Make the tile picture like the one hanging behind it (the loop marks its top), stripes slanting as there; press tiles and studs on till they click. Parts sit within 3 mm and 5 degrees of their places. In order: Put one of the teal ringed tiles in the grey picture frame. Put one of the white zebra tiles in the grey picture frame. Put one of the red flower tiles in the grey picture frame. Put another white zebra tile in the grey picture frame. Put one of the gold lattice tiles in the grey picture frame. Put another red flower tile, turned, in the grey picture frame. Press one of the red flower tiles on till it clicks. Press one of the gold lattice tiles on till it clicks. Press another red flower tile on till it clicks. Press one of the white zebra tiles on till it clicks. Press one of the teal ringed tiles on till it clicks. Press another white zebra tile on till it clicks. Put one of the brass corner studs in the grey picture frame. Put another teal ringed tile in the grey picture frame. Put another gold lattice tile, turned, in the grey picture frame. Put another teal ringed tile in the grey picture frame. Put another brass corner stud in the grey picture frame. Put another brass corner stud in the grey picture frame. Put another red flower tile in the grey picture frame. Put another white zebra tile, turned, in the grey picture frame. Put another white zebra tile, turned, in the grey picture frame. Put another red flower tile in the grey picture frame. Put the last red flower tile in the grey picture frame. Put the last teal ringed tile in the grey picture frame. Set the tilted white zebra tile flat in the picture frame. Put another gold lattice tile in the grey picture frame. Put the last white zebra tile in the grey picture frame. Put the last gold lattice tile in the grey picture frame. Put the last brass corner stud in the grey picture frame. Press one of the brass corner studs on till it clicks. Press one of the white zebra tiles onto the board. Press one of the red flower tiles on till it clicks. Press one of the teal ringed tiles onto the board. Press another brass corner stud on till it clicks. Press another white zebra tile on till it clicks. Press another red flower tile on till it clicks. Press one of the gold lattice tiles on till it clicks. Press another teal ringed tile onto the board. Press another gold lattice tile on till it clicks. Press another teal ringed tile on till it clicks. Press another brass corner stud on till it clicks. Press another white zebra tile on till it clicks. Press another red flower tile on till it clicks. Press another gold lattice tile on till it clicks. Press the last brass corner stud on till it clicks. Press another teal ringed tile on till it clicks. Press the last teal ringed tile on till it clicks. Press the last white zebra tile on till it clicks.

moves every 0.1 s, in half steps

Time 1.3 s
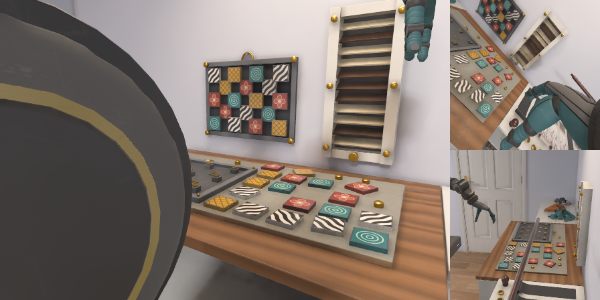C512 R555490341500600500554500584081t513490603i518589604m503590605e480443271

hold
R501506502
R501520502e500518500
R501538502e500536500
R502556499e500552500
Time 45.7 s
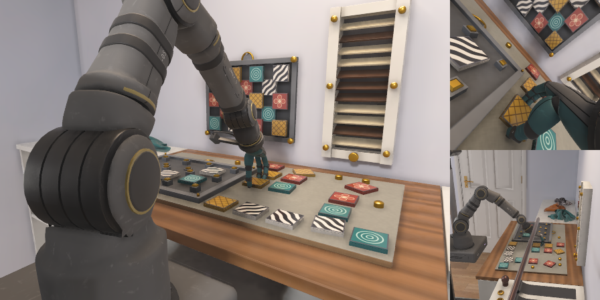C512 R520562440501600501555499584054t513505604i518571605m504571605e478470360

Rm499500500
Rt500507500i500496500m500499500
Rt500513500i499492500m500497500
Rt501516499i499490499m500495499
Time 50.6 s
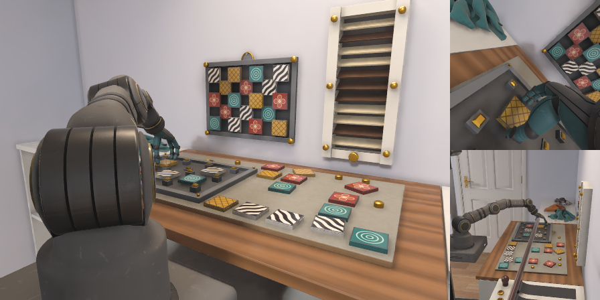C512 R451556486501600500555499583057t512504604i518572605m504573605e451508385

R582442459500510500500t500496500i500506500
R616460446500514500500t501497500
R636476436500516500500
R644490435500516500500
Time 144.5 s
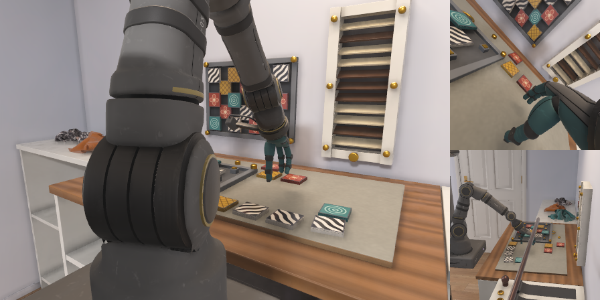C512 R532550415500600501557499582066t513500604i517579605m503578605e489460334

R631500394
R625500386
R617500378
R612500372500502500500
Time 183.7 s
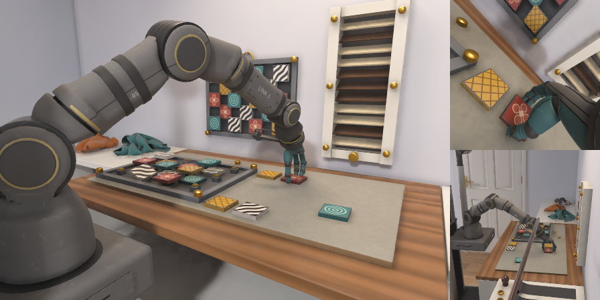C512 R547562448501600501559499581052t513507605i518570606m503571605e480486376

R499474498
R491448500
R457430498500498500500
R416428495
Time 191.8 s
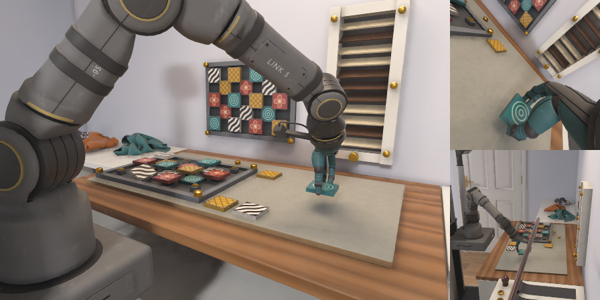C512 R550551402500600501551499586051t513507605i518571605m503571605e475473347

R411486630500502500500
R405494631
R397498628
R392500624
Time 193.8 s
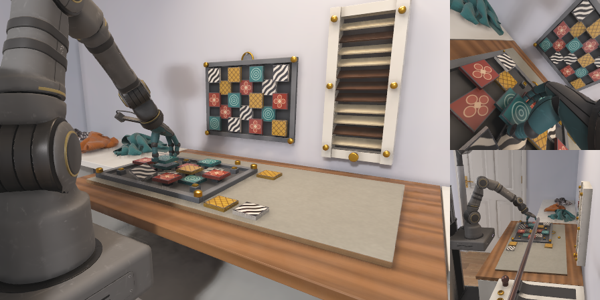C512 R452551463501600500554499584051t513508605i517571605m503571605e431462374

R336500509
R340500502
R360500497
R387500494
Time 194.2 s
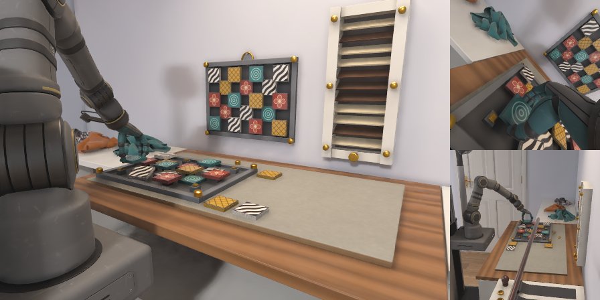C512 R428551464501600500554499584051t513508605i517571605m503571605e424463374

R427500495501502502500t499514499
hold
R483500497
hold
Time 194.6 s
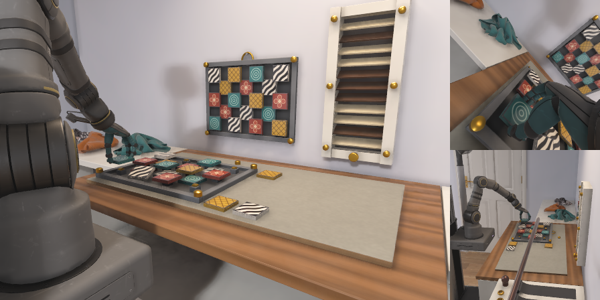C512 R421551463500600501555499584051t512507605i517571605m503571605e422463374

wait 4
R504498500
hold
hold
R504498500
hold
hold
hold
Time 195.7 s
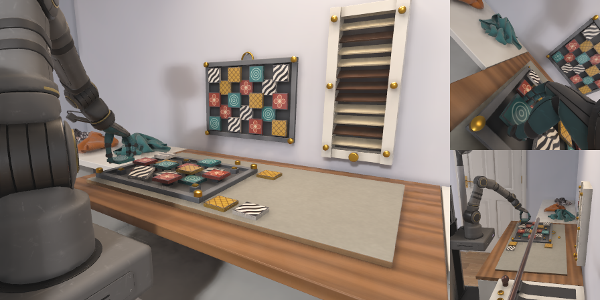C512 R421551463500600501555499584051t512507605i517571605m503571605e422463373

R501516497500498500500
R501532497
R501542497
R502538499
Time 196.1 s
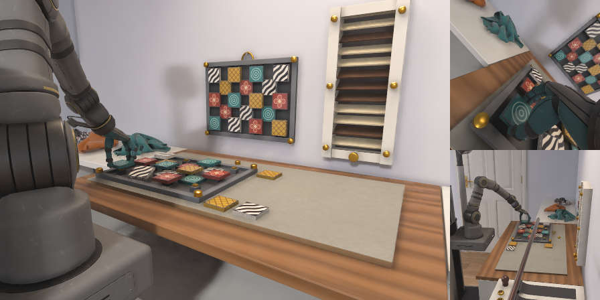C512 R421555463500600501554499584051t512507605i517571605m503571605e421464375

R500524500t501515499i500492500
R502514499
hold
hold
hold
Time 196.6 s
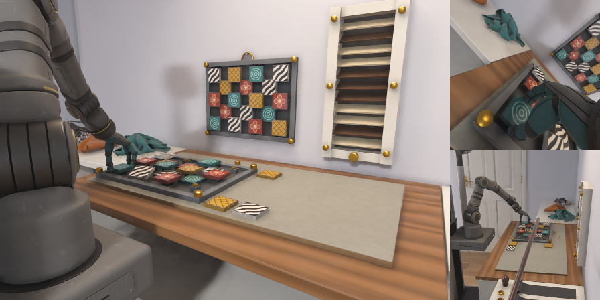C512 R421557463500600501554499584053t512507605i518572606m503572605e420465376

R502500499t501511500i500494500m500496500
R502498499t500504500i500498500m500499500
Rt500499500i500501500m500501500
R502498499t500499500i500501500m500501500
R502490499t500498500i500502500m500502500
R502480499t500498500i500502500m500502500
R504462498t500497500i500503500m500503500
R507450497500502500500t500496500i500503500m500503500
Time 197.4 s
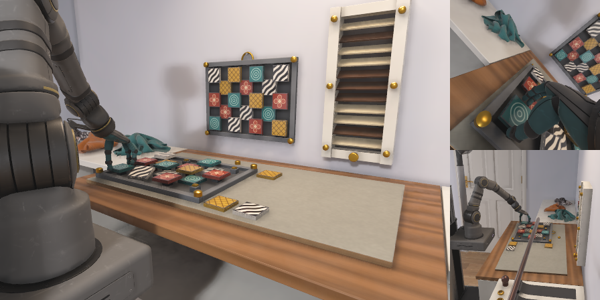C512 R421555463500600501554499584058t512504605i518575606m503575605e421464375

R516450488505522502500t500494500i500506500m500506500
R527460478511542504500
R538472469514562507500
R542484463517572508500
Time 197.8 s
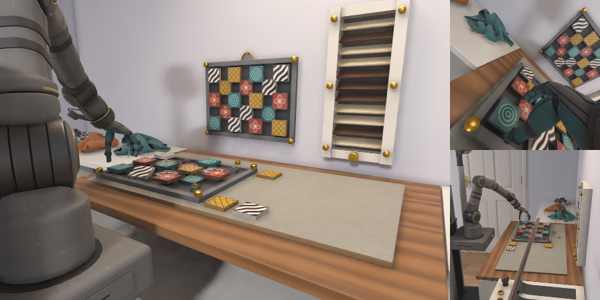C512 R424549461499600505566497575069t512499605i518580606m503580605e423462371

R546490461519576507500
R545496459519578507500m501500500
R547498460519578507500
R547500460519580509500
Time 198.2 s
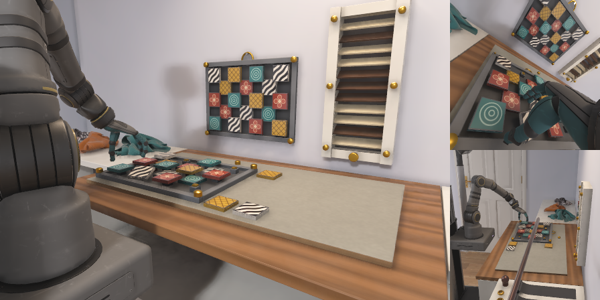C512 R430547455499599514590495543070t512498605i518580606m503580605e422461369

R547500460519580509500
R545500459519580509500
R543500460517578508500
R540500463517572508500
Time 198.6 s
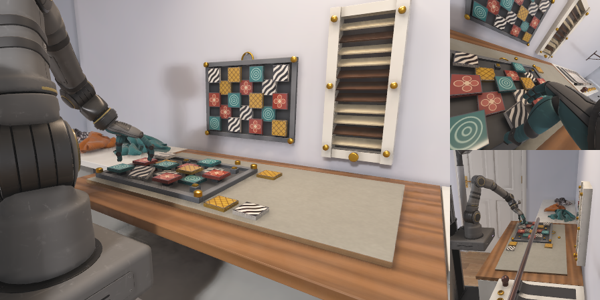C512 R437547450502597524600497504070t512498605i518580606m504580605e422461369

R531500472511552506500
R519500484508532503500
hold
hold
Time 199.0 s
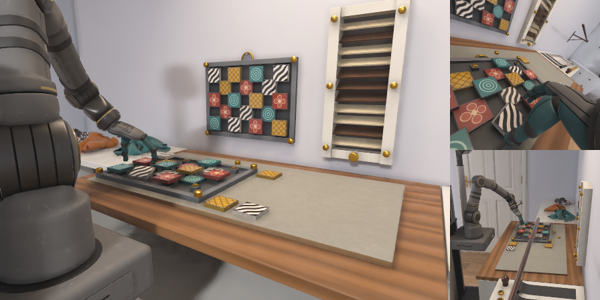C512 R441548446506596528598500481070t512498605i518580606m504580605e422462370

hold
hold
R503518501499502503500
R502536504500502504500
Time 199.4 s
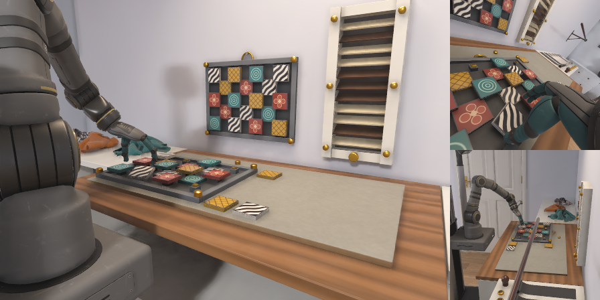C512 R441548446506596528598500480070t512498605i518580606m504580605e422462370

R503548507501502506500
R502548510500502504500t500502500i500499500m500497500
R503536507t500504500i500497500m500495500
Rm500495500
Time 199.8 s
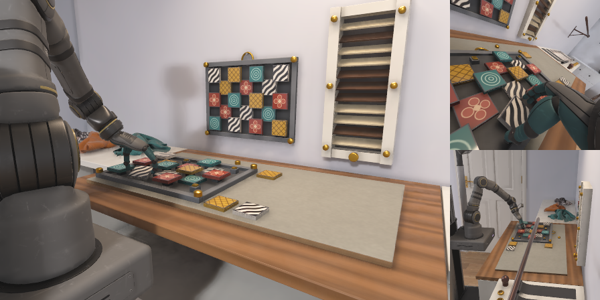C512 R441555448504596528598502479065t512501605i518578606m504577605e420464374

Rt500504500i500497500m500495500
R503504501t500503500i500497500m500495500
Rt500503500i500497500m500495500
Rt500503500i500497500m500495500
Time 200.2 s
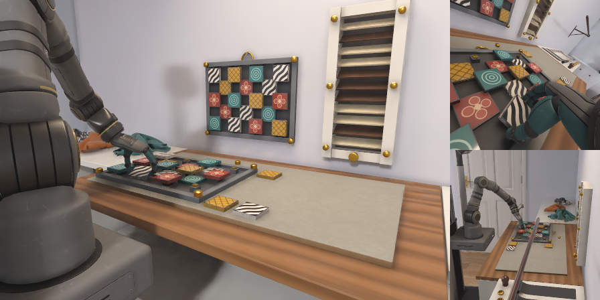C512 R441556448504596528598502479057t512504605i518575606m504572605e419464375

Rt500503500i500497500m500495500
Rt500499500i500497500m499500500
Ri500497500m500501500
Ri500497500
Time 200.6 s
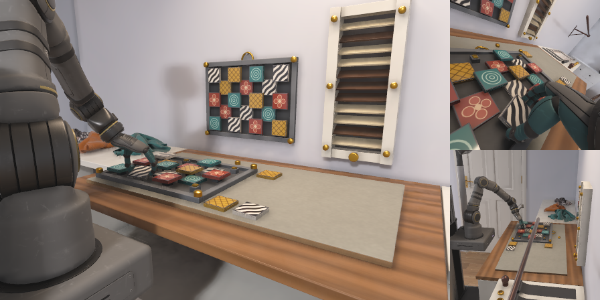C512 R441556448504596528598502479056t513504605i518572606m503571605e419464375

Rt500499500i500496500
hold
Ri500501500
Rt500506500i500499500m500498500
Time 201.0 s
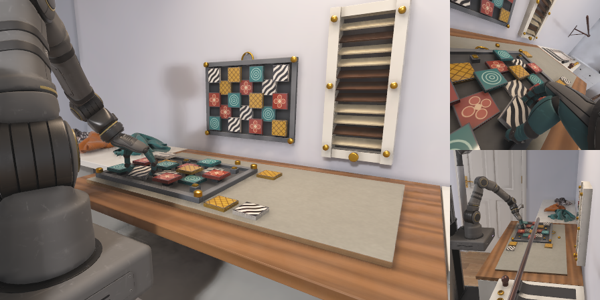C512 R441556448504596528598502479056t512502605i518570606m504571605e419464375

Rt501512500i500495499m500496499
Rt501515499i500492499m500495499
hold
Rt501514499i500490499m500494499
R502496499
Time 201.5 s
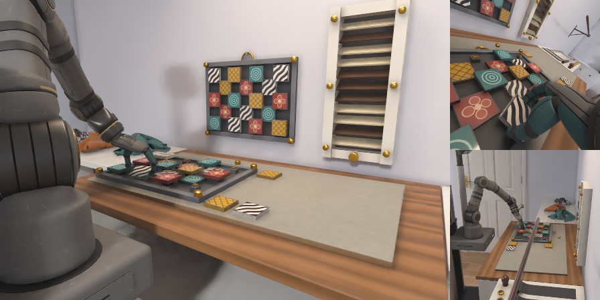C512 R441556448504596528598502479052t513506605i518570605m504570605e419464375

R502488504496504502500t500513499
R504478509493510503500
R504474514481526507500
R505474515469542510500
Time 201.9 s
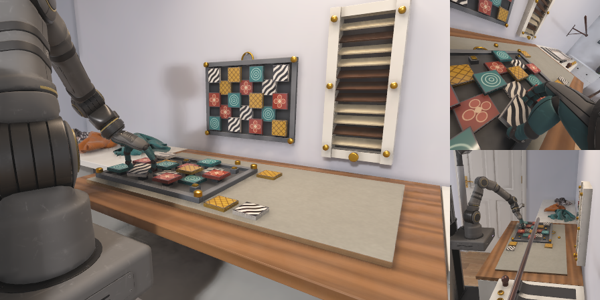C512 R441554449504597525597502475052t512505604i518569605m504569605e419465376

R504478514458554513500
R501482513454556515500
R500488509464542513500
hold
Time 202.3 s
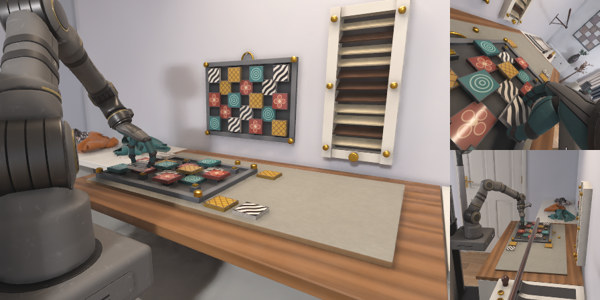C512 R442551450502600503586500450052t512505604i518569605m504569605e418472388

hold
hold
hold
hold
R506514499
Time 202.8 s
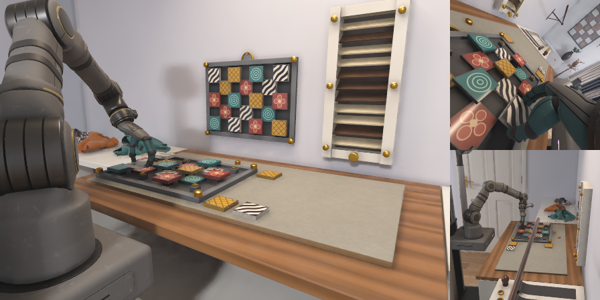C512 R441551450501600499584499446052t512505604i518569605m504569605e418474390

R508530498
R510538498
R505536497
R504524498
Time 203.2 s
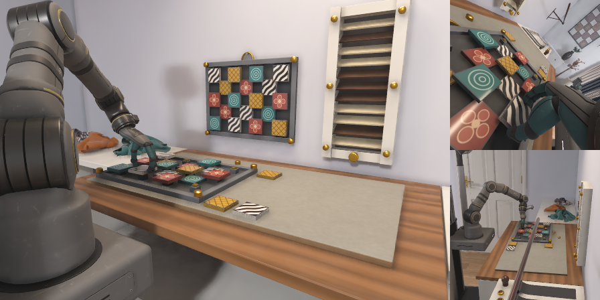C512 R442555450501600499584499446052t512505604i518569605m504569605e418475391

hold
hold
hold
hold
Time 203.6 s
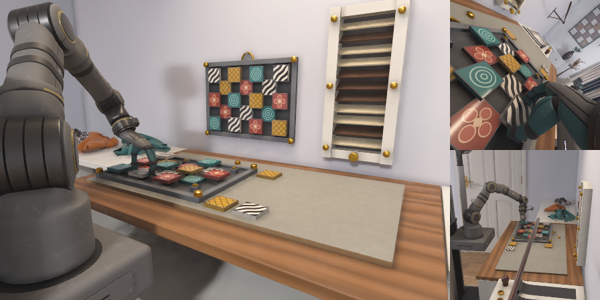C512 R442557450501600499584499446052t512505604i518569605m504569605e418476392

Rt501511500i499494500m500496500
R502498499t500504500i500498500m500499500
Rt500499500i500501500m500501500
R502496499t500499500i500501500m500501500
R502490499t500498500i500502500m500502500
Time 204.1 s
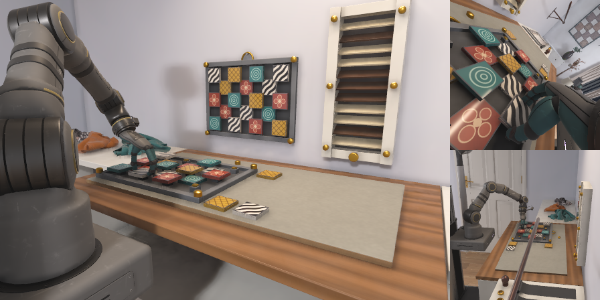C512 R442557450501600499584499446055t512503604i518570605m504570605e418476392

R504480500t500498500i500502500m500503500
R513466500500498500500t500496500i500504500m500504500
R529456500500494500500t500498500i500505500m500504500
R569460501500480500500t500497500i500506500m500506500
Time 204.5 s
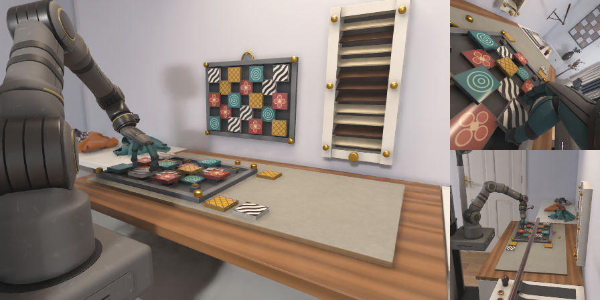C512 R443553450501600499584499446061t512500604i518574605m504574605e418474391

R607472498500466500500t500499500
R639486494500454500500i500503500
R654494489500448500500
R661498480500446500500t501501500
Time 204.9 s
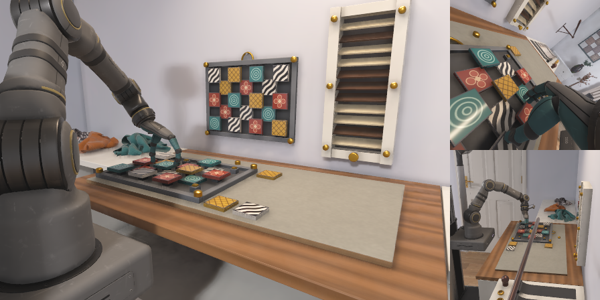C512 R460550450501600499593499463067t512499604i518578605m504579605e424470387

R659500472500444500500
R658500459500444500500
R652500448502444499500
R649500437502444499500
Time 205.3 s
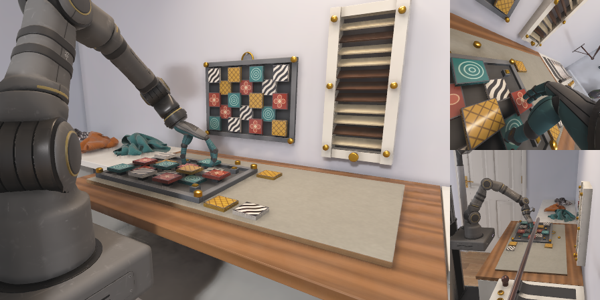C512 R484550445500600499600499491066t513500604i518579605m504579605e431466381

R644500426502444499500
R636502414500444500500
R629502402500444500500
R619502391500444500500
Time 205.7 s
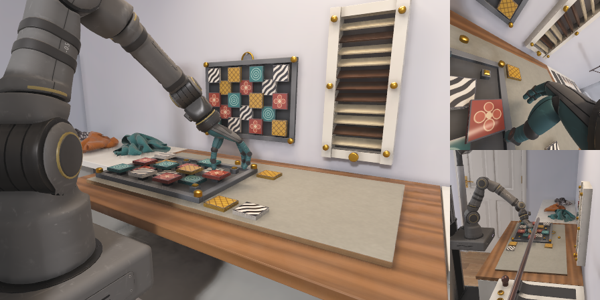C512 R504550434500600500598500520066t513500604i518579605m504579605e439462373

R609500385502446499500
R594498385502450499500
R579498390501454497500
R569498393500458496500
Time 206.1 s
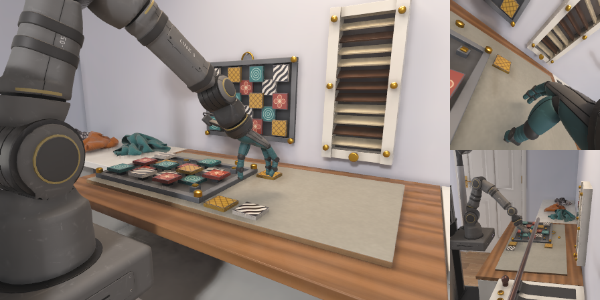C512 R519551418499600501590501545066t513500604i518579605m504579605e445460364

R562498391498458496500
R556498390499458498500
R552498380499456498500
R550498371502452499500
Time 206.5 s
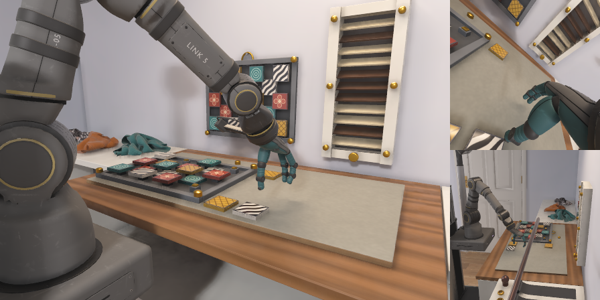C512 R527551401499600499578501562066t513500604i518579605m504579605e450460356

R545496370503452496500
R538496383503456496500
R526498410503466496500
R517498446
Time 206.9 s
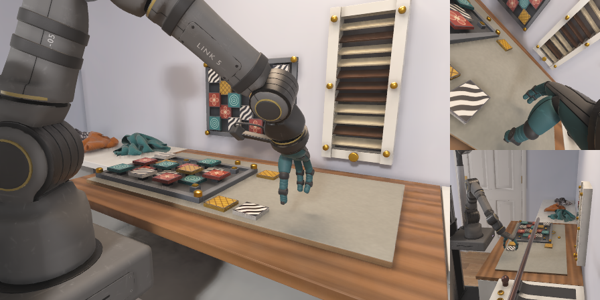C512 R533551384501600500562499578066t513500604i518579605m504579605e454461350

hold
R504500489
hold
hold
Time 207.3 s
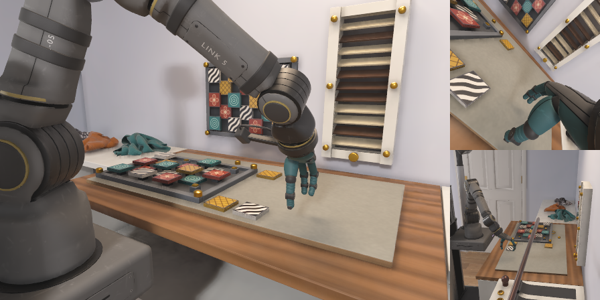C512 R534551380501600501559499581066t513500604i518579605m504579605e456461349

hold
B500503500
B500514500
B500530500
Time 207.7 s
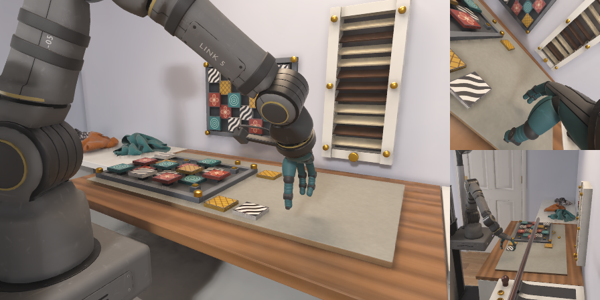C512 R532551381501600501559499581066t513500604i518579605m504579605e454461350

B500545500
B500556500
B500562500
B500563500
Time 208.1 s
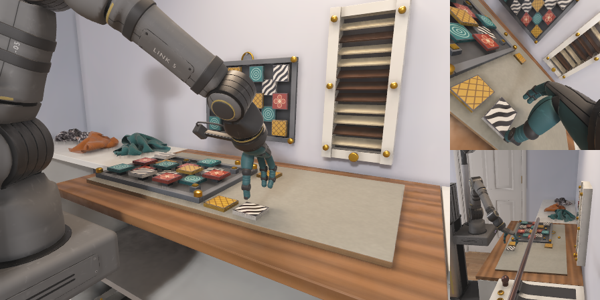C512 R513551394501600501559499581066t513500604i518579605m504579605e437461361

B499558500
B499549500
B500536500
B501520500
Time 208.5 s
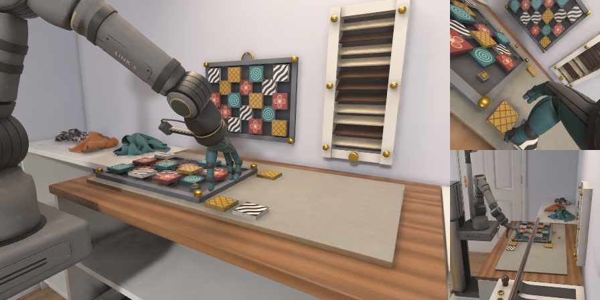C512 R497550404501600501559499581066t513500604i518579605m504579605e420461372

hold
hold
R502500499
hold
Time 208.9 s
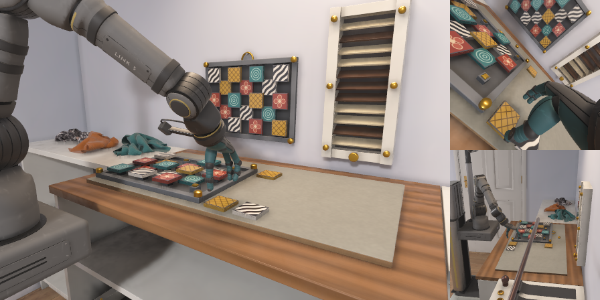C512 R497551404501600501559499581066t513500604i518579605m504579605e419461373

hold
hold
R500502500
R500514500
R498530501
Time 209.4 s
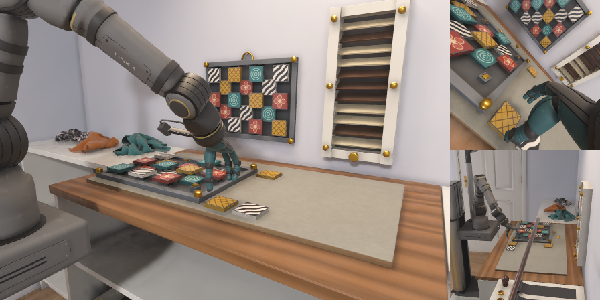C512 R497551404501600501559499581066t513500604i518579605m504579605e419461373

R498546501
R498556501
R500554500
R500544500t500504500i500497500m500497500
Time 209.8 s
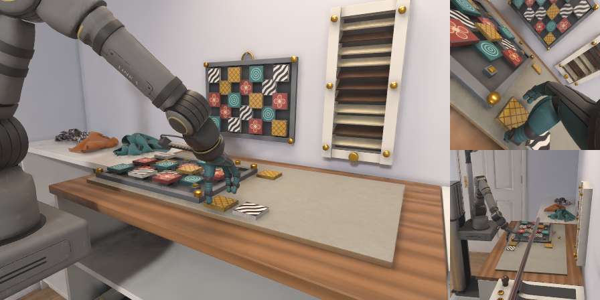C512 R497559404501600501559499581066t513500604i518579605m504579605e423463373

R500530500t500506500i500495500m500495500
R500518500t500506500m500495500
Rt500506500i500495500m500495500
Rt500505500i500495500m500495500
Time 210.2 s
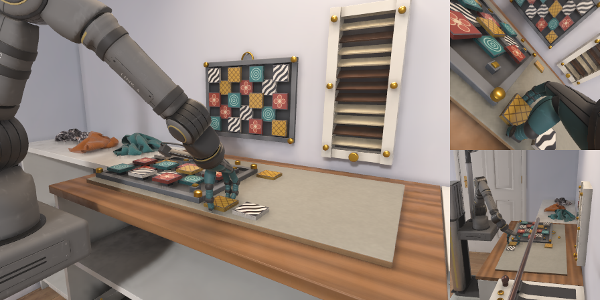C512 R497562404501600501559499581055t513506604i518573605m504573605e425464372

Rt500505500i500495500m500495500
Rt500503500i500499500m499500500
Rt500509500i500496500m500499500
Rt500514500i500493500m500497500
Rt501516499i500492500
Ri500491500m500495500
Rm500495499
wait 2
R501478502
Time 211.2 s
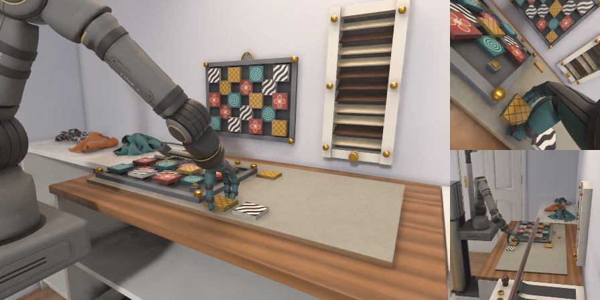C512 R497562404501600501559499581052t513507605i518571606m504571605e425464372

R497454508
R479432530500498500500
R458426555500496500500
R434444584500494500500
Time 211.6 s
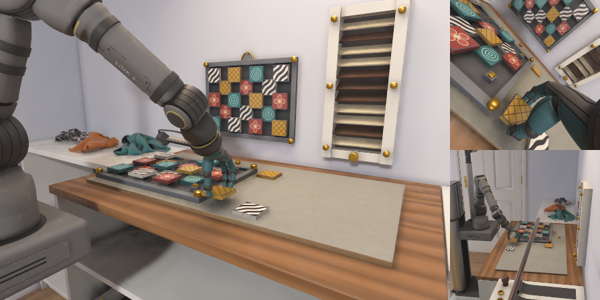C512 R495554407501600501558499581052t513508605i518571606m504572605e419461374

R422468598500492500500
R423488594
R435498579501494502500
R456502552
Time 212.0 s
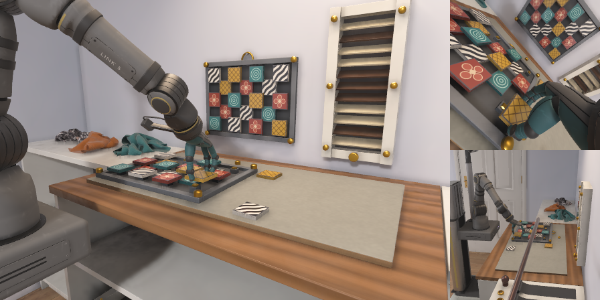C512 R483550421501600501555499583052t513508605i518571606m504572605e410459376

R476502529
hold
hold
hold
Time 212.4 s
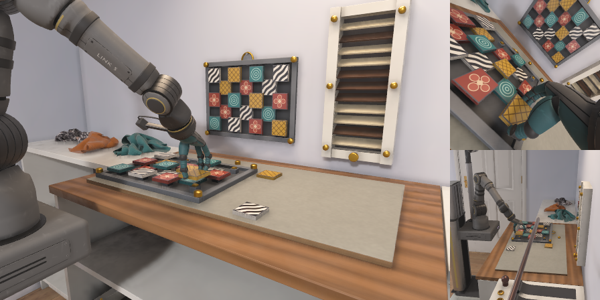C512 R480551424500600501555499584052t513508605i518571606m504572605e409459377

hold
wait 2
R503516501
R504532500
R504540500
